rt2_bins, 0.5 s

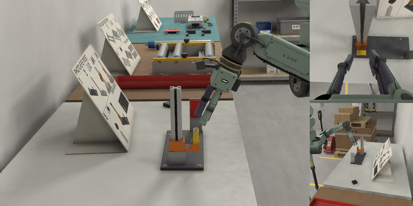R 642 198 144, 43 -10 -90, -24 -97 0, 45. Base. Camera 991 1460 583, -16 -94 -29, -98 18 -4

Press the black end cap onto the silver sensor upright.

0 118 92 154 131 133 111 125 128 128 128
